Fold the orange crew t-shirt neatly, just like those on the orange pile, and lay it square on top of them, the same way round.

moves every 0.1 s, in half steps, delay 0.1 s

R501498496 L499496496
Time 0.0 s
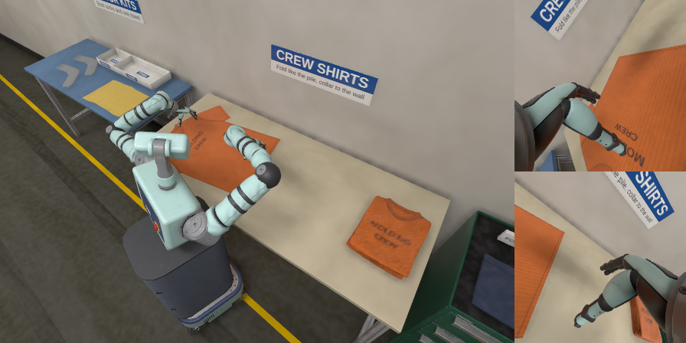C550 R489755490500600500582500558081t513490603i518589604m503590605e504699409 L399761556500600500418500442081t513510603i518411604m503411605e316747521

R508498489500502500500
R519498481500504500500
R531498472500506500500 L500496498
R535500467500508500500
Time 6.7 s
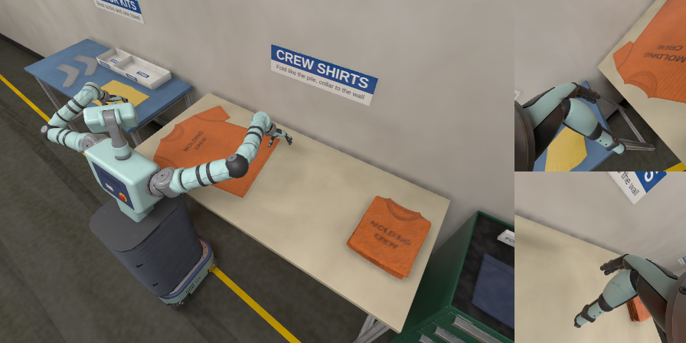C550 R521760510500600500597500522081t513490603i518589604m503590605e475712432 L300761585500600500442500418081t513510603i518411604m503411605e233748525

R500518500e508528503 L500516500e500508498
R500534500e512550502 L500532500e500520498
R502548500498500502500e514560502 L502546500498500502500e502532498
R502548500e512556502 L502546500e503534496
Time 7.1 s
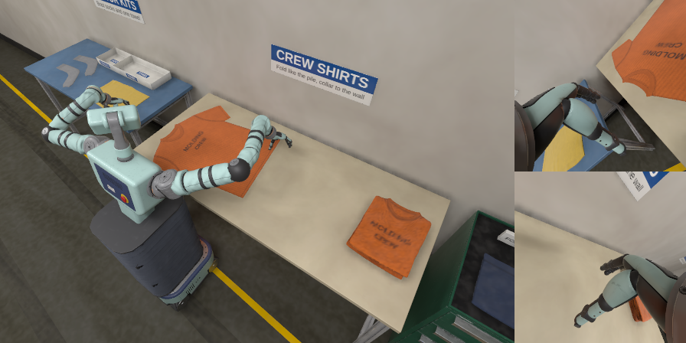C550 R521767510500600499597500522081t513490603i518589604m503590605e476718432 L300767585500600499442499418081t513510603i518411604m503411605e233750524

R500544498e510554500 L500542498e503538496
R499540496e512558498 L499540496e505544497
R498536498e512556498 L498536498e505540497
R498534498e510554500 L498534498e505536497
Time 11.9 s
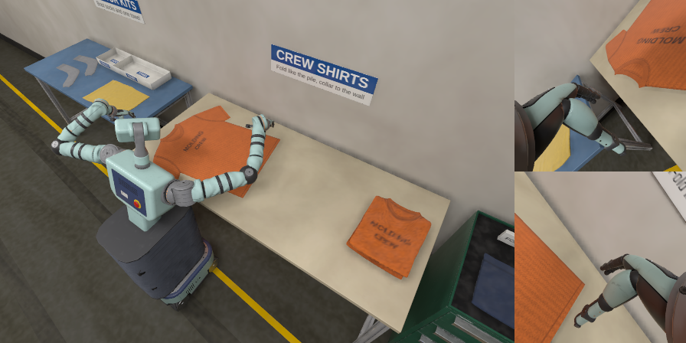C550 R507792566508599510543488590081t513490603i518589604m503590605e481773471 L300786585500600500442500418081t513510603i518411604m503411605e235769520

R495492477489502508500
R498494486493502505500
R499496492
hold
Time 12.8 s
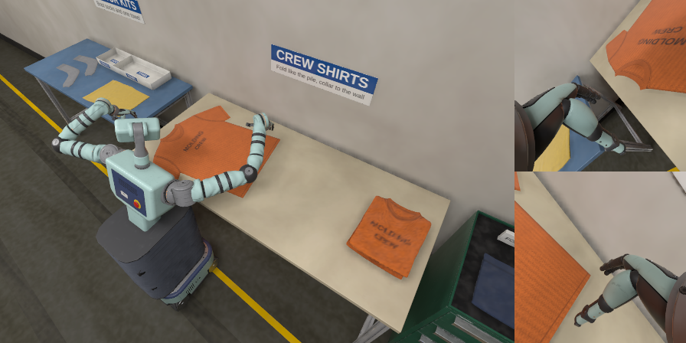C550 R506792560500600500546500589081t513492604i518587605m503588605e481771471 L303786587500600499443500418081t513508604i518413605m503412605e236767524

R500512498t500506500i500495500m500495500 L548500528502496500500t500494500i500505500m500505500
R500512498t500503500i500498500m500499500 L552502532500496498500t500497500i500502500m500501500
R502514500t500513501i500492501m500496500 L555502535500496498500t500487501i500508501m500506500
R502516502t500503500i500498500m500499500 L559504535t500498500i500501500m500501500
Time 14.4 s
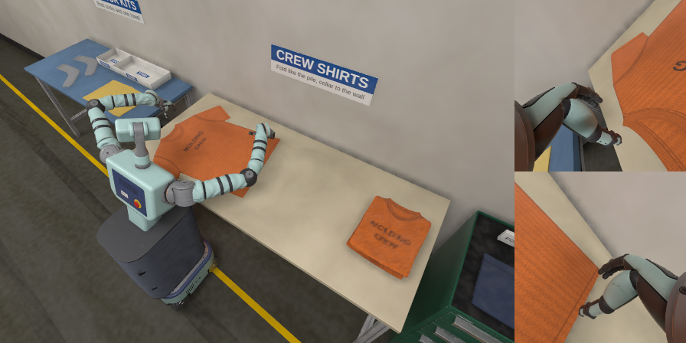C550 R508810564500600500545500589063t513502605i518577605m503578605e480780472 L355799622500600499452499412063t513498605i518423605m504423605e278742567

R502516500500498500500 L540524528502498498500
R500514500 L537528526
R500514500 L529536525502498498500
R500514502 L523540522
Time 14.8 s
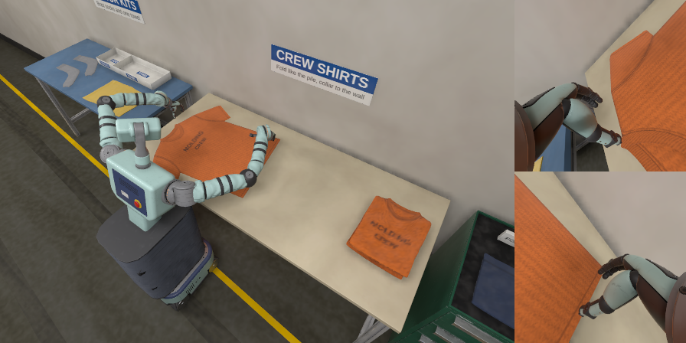C550 R509815564500600500545500589063t513502605i518577605m503578605e480782473 L364806629500600500453499412063t513498605i518423605m504423605e291741571

R500512500 L521540519500498500500
R500510500 L518536517
R500506500 L514530514
R500504498 L508526511
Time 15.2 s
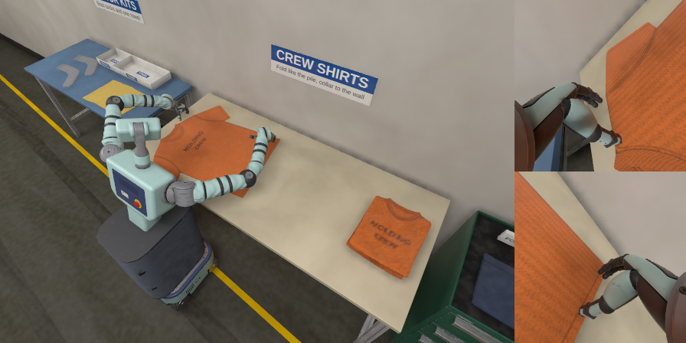C550 R509818565500600500545500589063t513502605i518577605m503578605e479784473 L369815633500600499454499411063t513498605i518423605m504423605e300744574

L503514505
R498498498
hold
hold
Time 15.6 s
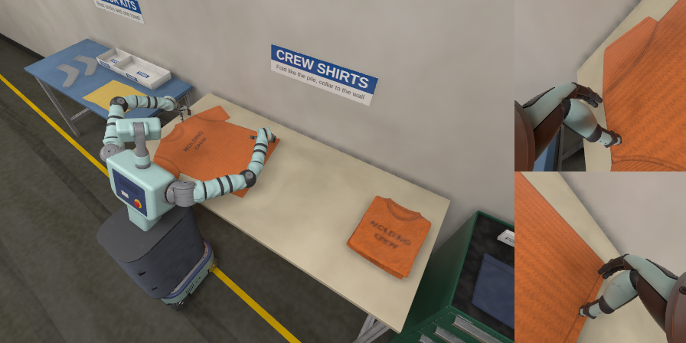C550 R510819565500600500545500589063t513502605i518577605m503578605e479784474 L371819635500600499454499411063t513498605i518423605m504423605e303746575

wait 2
L499494496
hold
L499494496
hold
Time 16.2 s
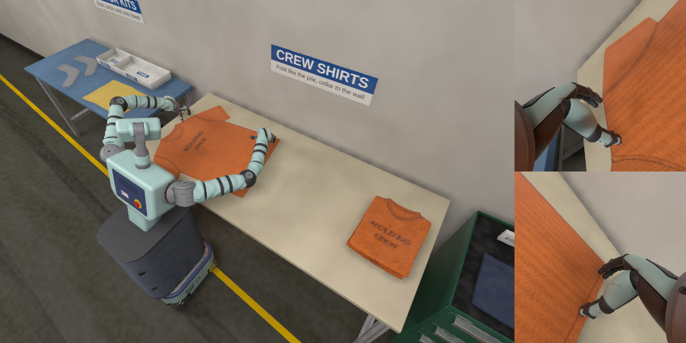C550 R510819565500600500545500589063t513502605i518577605m503578605e479784474 L371819635500600500454500411063t513498605i518423605m504423605e303746575

L498496498
hold
L500488498
L503468496
L503454494
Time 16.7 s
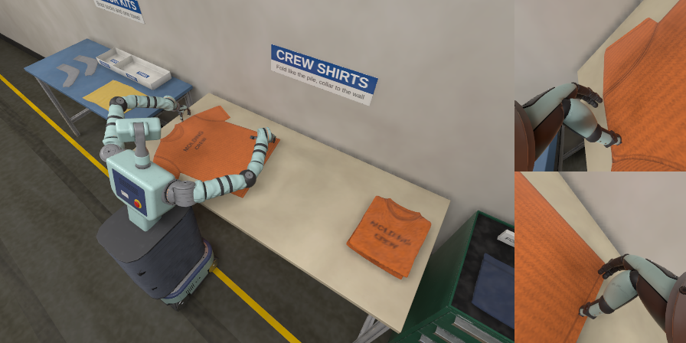C550 R510819565500600500545500589063t513502605i518577605m503578605e479784474 L371818635500600500454500411063t513498605i518423605m504423605e303745575

L503450494e496494497
L503458494
hold
L500494498
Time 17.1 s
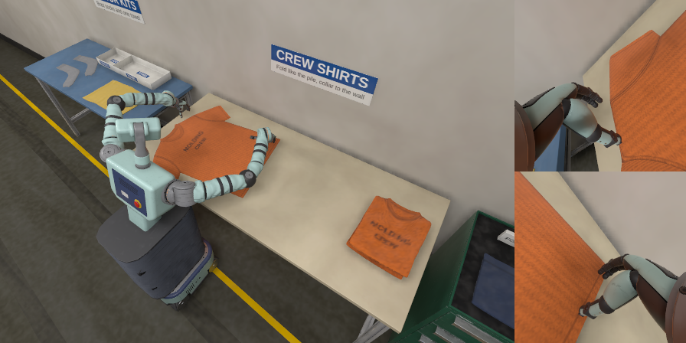C550 R510819565500600500545500589063t513502605i518577605m503578605e479784474 L372809634500600500454500411063t513498605i518423605m504423605e301743574

hold
hold
L496494497
L490488498502498498500
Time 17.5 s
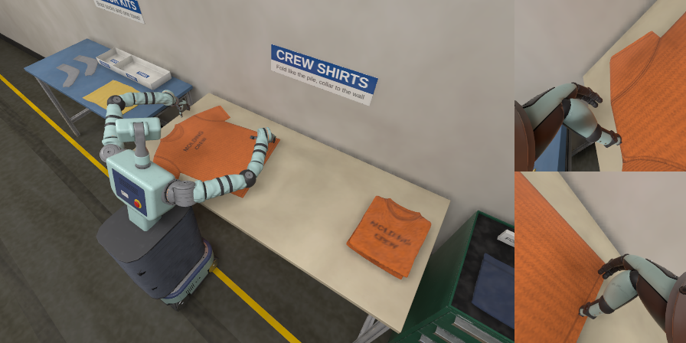C550 R510819565500600500545500589063t513502605i518577605m503578605e479784474 L372808635500600500454500411063t513498605i518423605m504423605e301743574

L481476503504494499500
L466458509506492501500
L450446511506490501500e470480485
L436436510509486497500e461474480
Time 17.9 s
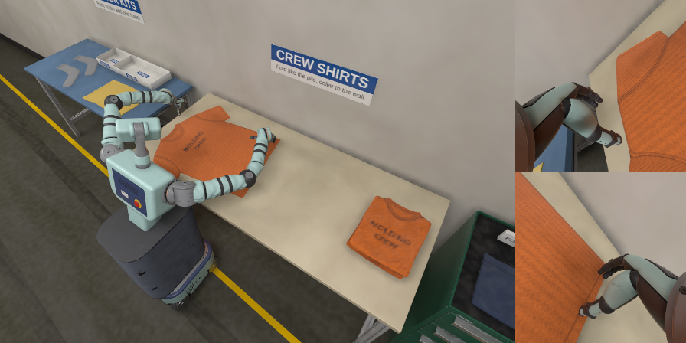C550 R510819565500600500545500589063t513502605i518577605m503578605e479784474 L368803636500600502458502409063t513498605i518423605m504423605e297741572

L424428509509482497500e451478476
L414428505507480495500e441484473
L407434498505478491500e434492470
L406442490502478488500e428506469
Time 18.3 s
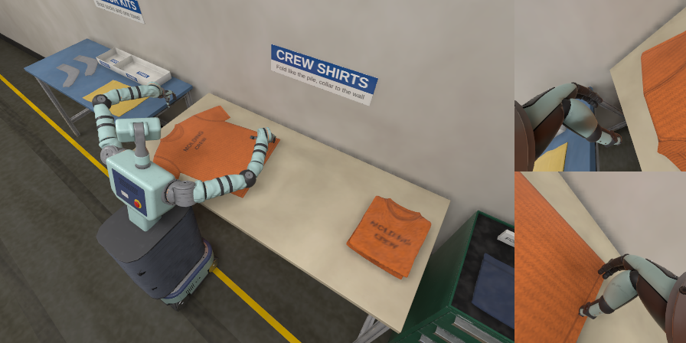C550 R510819565500600500545500589063t513502605i518577605m503578605e479784474 L351789639503600509470509405063t513498605i518423605m504423605e284736567

L412458480498478486500e428524471
L425478472495480483500e429540473
L447496464493486481500
L472512459489492478500e449570490
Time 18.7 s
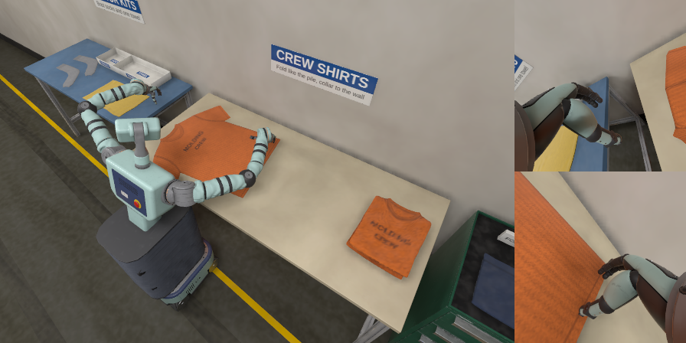C550 R510819565500600500545500589063t513502605i518577605m503578605e479784474 L333780635513599509487511402063t513498605i518423605m504423605e266742560

L484528475489496480500e467580503
L485544508491498491500e493582521
L490560529492500499500e510578530
Re497500506 L512568530493504503500e527572536
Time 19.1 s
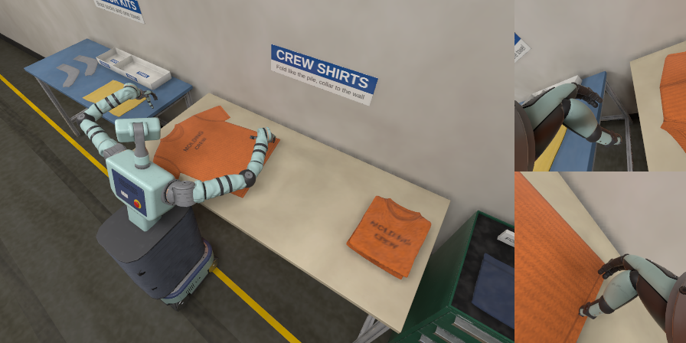C550 R509819565500600500545500589063t513502605i518577605m503578605e479784474 L328786632526596504492506400063t513498605i518423605m504423605e258761560

L539566522495510507500e544568545
L567560514495516509500
L586550507498520510500
L595536500502524512500e576540548
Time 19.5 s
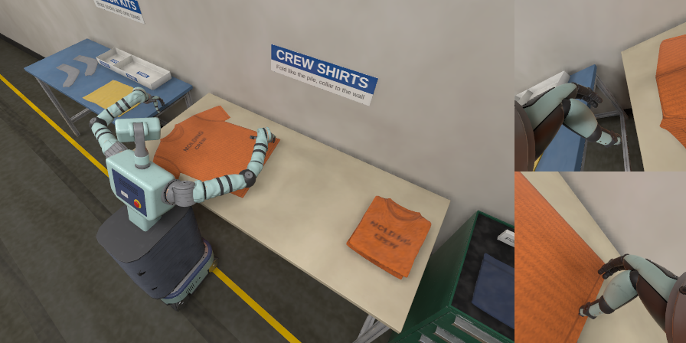C550 R509819565500600500545500589063t513502605i518577605m503578605e479784474 L336802638521598496485499401063t513498605i518423605m504423605e266776569

L598524493504524515500e578524544
L595512488506522513500e577514538
L587504487506522513500e572506531
L575496487506520513500e565502526
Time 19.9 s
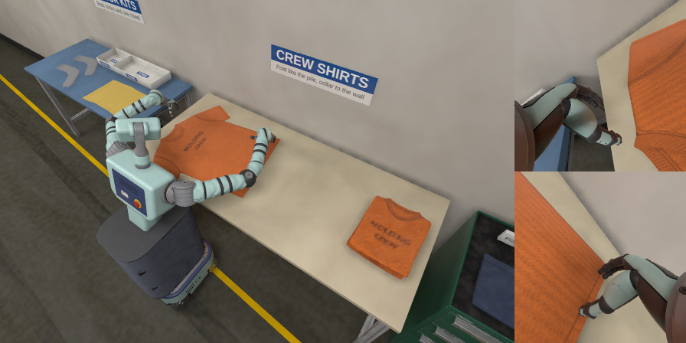C550 R510819565500600500545500589063t513502605i518577605m503578605e479784474 L357809637510599495468498405063t513498605i518423605m504423605e283782578

L561494487507516509500e554500520
L544494491507512507500e537500512
L525492494505508505500e527500508
L509494495e516502504
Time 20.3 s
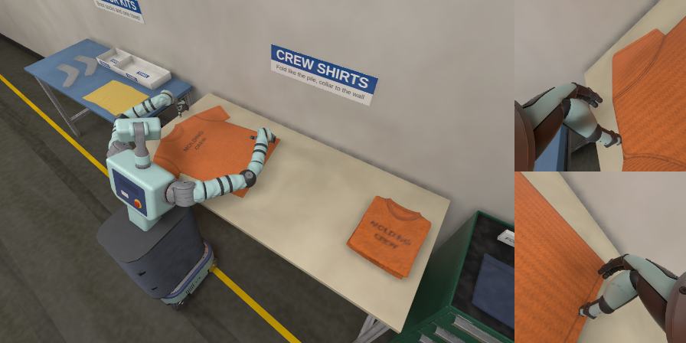C550 R510819565500600500545500589063t513502605i518577605m503578605e479784474 L371809635501600499456499410063t513498605i518423605m504423605e294781583

hold
hold
hold
R498498498 L500500498
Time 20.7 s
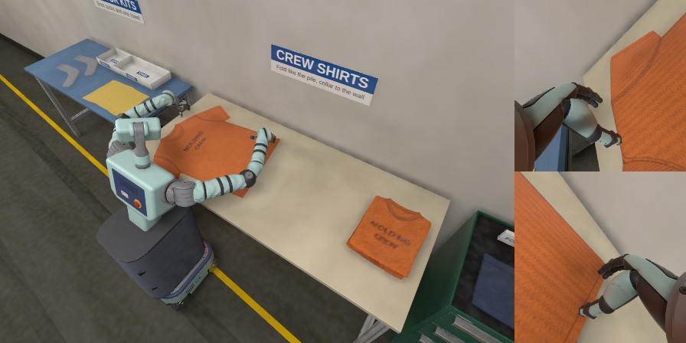C550 R510819565500600500545500589063t513502605i518577605m503578605e479784474 L372809635500600500455500411063t513498605i518423605m504423605e295781583

R498500498 L500506498
R498504498 L498514498
R498506498 L498522498
R498506498 L499526496
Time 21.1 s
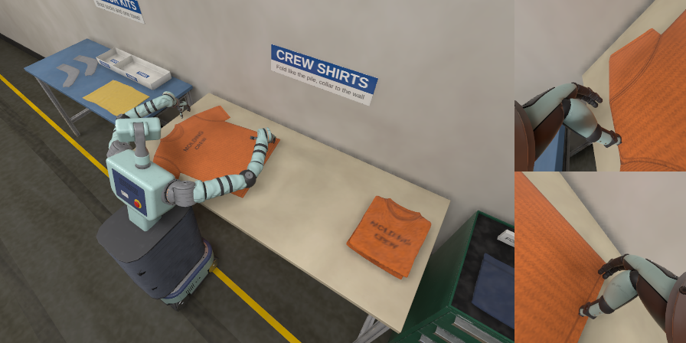C550 R510821565500600500545500589063t513502605i518577605m503578605e479784474 L372812635500600500455500411063t513498605i518423605m504423605e295782583

R496508497 L498530498
R496510497 L500534498
R498510498 L500532498
R498508498 L498528498
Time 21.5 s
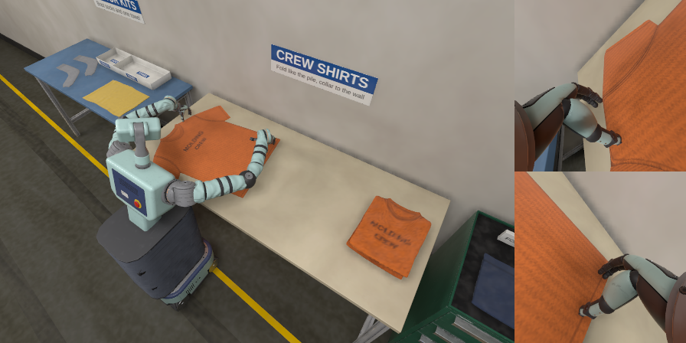C550 R509823565500600500545500589063t513502605i518577605m503578605e479785473 L372819635500600500455500411063t513498605i518423605m504423605e294785582

R496506497 L498524498
R496504497 L499516496
L499508496
R498498498 L500502498
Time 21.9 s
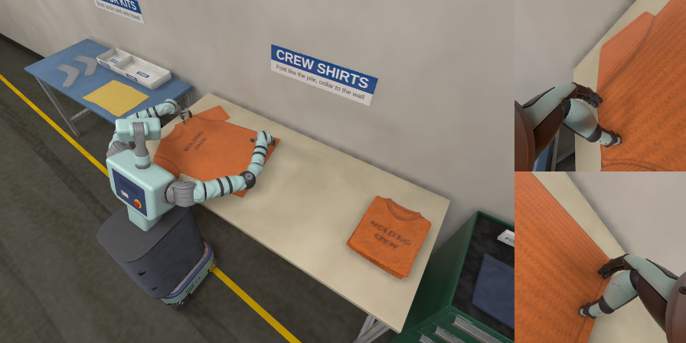C550 R509825565500600500545500589063t513502605i518577605m503578605e478787473 L372825635500600500455500411063t513498605i518423605m504423605e294788581

hold
hold
hold
R498500498 L498498498
L498500498
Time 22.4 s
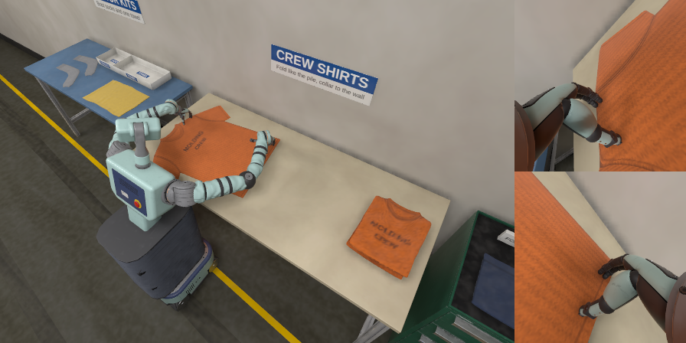C550 R509825566500600500545500589063t513501605i518577605m503578605e478787473 L372825635500600500455500411063t513499605i518423605m504423605e294788581

R498500498
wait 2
R500502498 L500502498
R500504498 L500504498t500501499
Rt500499499
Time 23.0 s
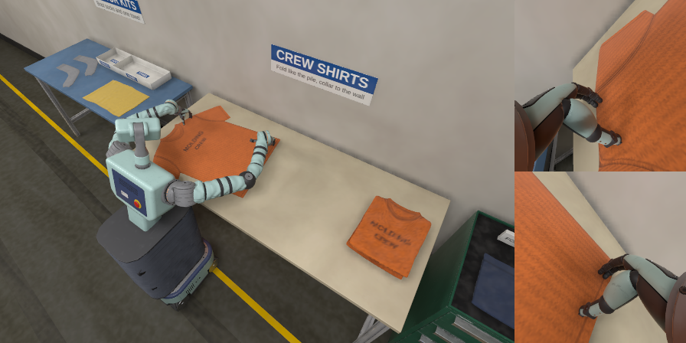C550 R509826566500600500545500589064t513501605i518577605m503577605e478787474 L372825635500600500455500411063t513499605i518423605m503422605e294789581

hold
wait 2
Rt500505500i500496500m500497500 Lt500495500i500504500m500503500
R498502498t500507500i500494500m500495500 L498500500t500493500i500506500m500505500
Ri500494500 Li500506500
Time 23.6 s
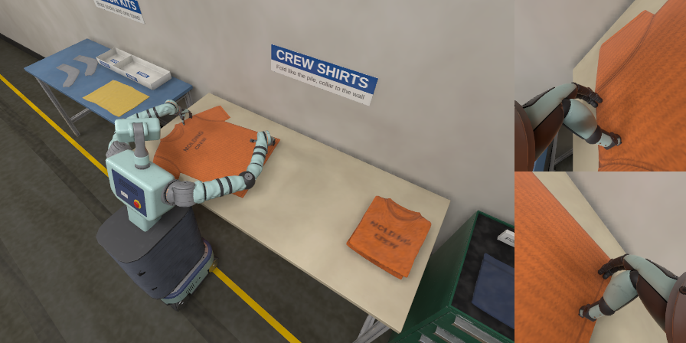C550 R509826566500600501545499589063t513501604i518577605m503577605e478787474 L372826635500600500455500411063t512499604i518423605m503423605e294789581

Rt500507501i500494501m500495501 Lt500493500i500506500m500505500
Rt500507501i500494501m500495501 Lt500493500i500506500m500505500
Ri500495500m500495500 Li500506500m500505500
R501502496m500495500 L500502498t500494500i500506500m500505500
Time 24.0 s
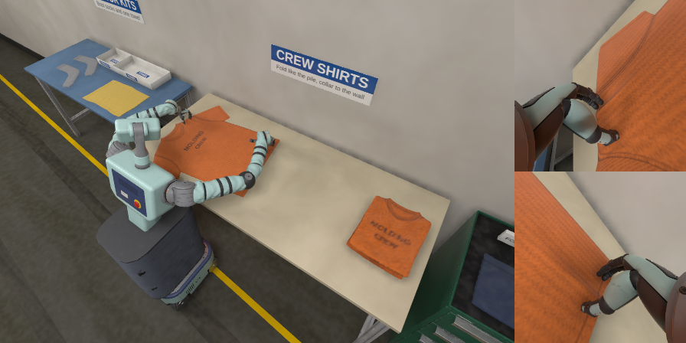C550 R509826566500600501545499589051t513507604i518571606m503572605e478787474 L372826635500600500455500411051t513492604i518429605m503428605e294789581

Rt500504500i500496500m500495500 Li500505500m500505500
Ri500495500m500495500 Lt500495500i500505500m500504500
Rt500504500i500495500m500495500 Li500505500m500504500
Rt500504500i500495500m500495500 Lt500496500m500504500
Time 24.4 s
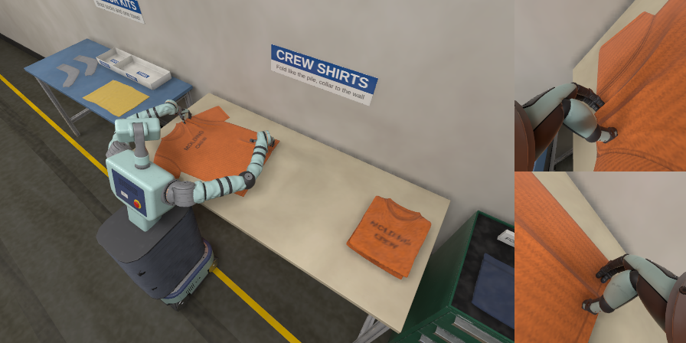C550 R509825566500600500545500589043t513510605i518566606m503566605e478787474 L372825635500600500455500411041t513488604i518434605m504434605e294789581

Rt500504500i500495500m500495500 Lt500496500i500504500m500504500
Rt500505500i500495500m500495500 Lt500496500i500504500m500504500
Rt500505500i500494500m500495500 Lt500496500i500504500m500504500
Rt500505500i500494500m500495500 Lt500496500i500504500m500504500
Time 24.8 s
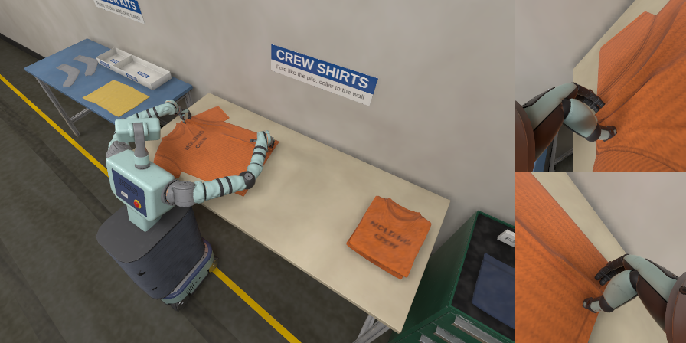C550 R509825565500600500545500589035t513513605i518561605m503560605e478787474 L372825635500600500455500411035t513486604i518438605m504439605e294789581

Rt500505500i500494500m500495500 Lt500496500i500504500m500504500
Rt500506500i500494500m500495500 Lt500496500i500504500m500504500
Rt500506500i500494500m500495500 Lt500496500i500504500m500504500
Rt500507499i500494499m500495500 Lt500496500i500504500m500504500
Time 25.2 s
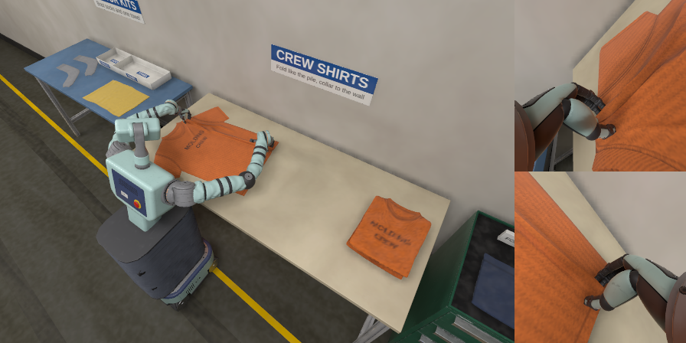C550 R509825565500600500545500589025t513517605i518554606m503554605e478787474 L372825635500600500455500411028t513483604i518442605m504443605e294789581

Rt500507499i500494499m500495500 Lt500496500i500504500m500504500
Rt500507500i500494500m500495500 Lt500495500i500504500m500504500
Rm500495500 Lt500495500i500504500m500504500
Rt500505500i500495500m500495500 Lt500495500i500504500m500505500
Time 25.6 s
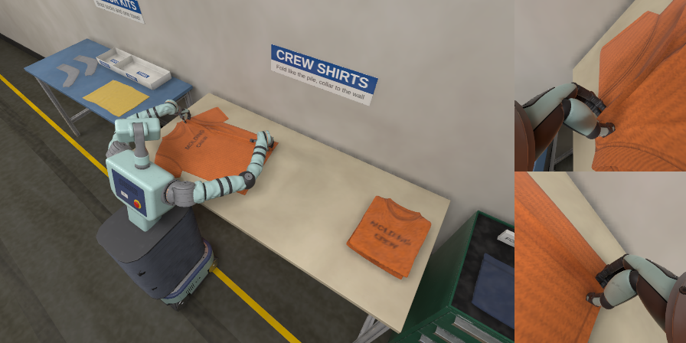C550 R509825565500600500545500589012t513523604i518547605m504548605e478787474 L372825635500600500455500411021t513480604i518446605m504448605e294789581

Rt500507499i500494499m500495500 Lt500495500i500504500m500505500
Rt500507500i500494499m500495500 Lt500494500i500504500m500505500
Rt500507500i500495499m500495500 Lt500494500i500504500m500505500
Rt500504499i500498499m500498499 Lt500493500i500505500m500505500
